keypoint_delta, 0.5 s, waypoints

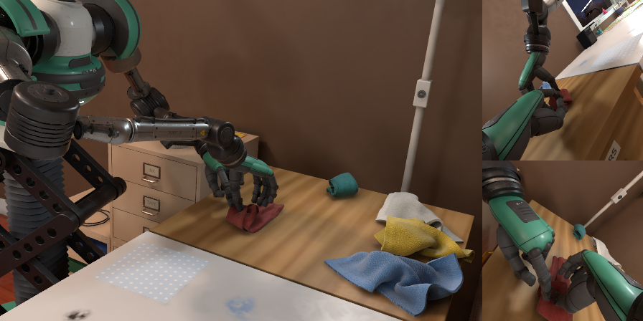R 46 452 1026, 7 100 5, 74 -9 67, 33, tips 14 23 124, 21 71 125, 4 71 125, -13 72 121, -28 74 109. L -8 482 1073, 21 90 -39, -44 44 78, 0, tips 33 -78 95, 29 -109 121, 5 -41 64, -10 -37 59, -22 -38 54. Base. Camera 670, 2 33 94, 100 -7 0

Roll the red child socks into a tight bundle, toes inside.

R472502474551501548551466549t501501500i500499500m500499500r500499500l500499500 L501499499498501502497502502t500499500i500500500m500500500r500500500l500500500 B501500500
